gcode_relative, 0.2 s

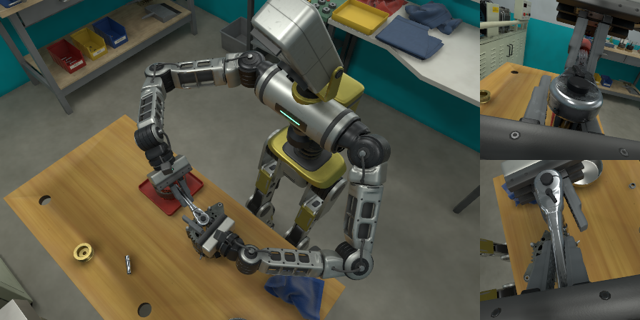R 456 -63 323, 3 66 -75, 100 -3 1, 13. L 472 -29 300, 16 -99 1, -99 -16 0, 23. Base. Camera 656 381 1176, -39 -43 -82, -74 68 0

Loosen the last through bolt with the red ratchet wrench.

T1 G91 G1 X6.4 Y2.1 Z0.4 A0.2 B0.3 C-1.7 S0.0
T2 G91 G1 X-4.2 Y-2.6 Z1.3 A0.0 B0.0 C0.0 S22.7
